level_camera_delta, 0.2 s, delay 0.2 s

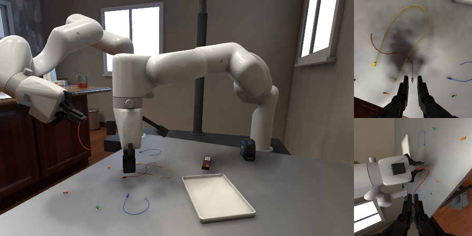R -280 134 579, 87 48 -5, -48 87 2, 4. L -125 247 538, 0 100 -5, 29 -4 -95, 18. Camera 1113, 0 22 98, 100 -2 0

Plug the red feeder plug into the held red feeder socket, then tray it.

R500500500500500500496 L501518501501501500500
